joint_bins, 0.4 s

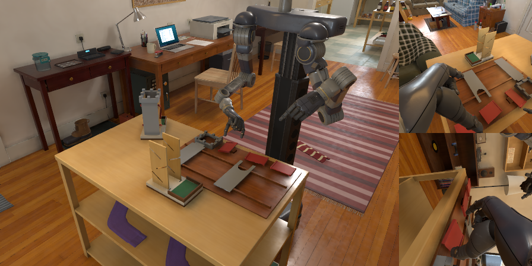R joints -26 -16 7 100 62 -57 -128, 340 22 59, 59 38 -71, -38 91 17, 53, tips 15 0 125, 15 93 126, 6 44 74, -10 40 66, -21 39 59. L joints 95 32 -41 117 78 -107 9, 340 336 302, 5 -57 -82, -100 -9 0, 71, tips 15 13 123, 15 -104 124, 7 -43 74, -10 -40 66, -21 -39 59. Torso joints 630. Base. Camera 1285 977 839, -52 -69 -50, -80 60 0

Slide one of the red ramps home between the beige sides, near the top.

127 136 125 105 135 138 113 140 128 128 128 128 128 128 128 128 128 128 128 128 128 128 128 128 128 128 128 128 128 128 190 128 128 128 128 128 128 128 128 128 128 128 128 128 128 128 128 128 128 128
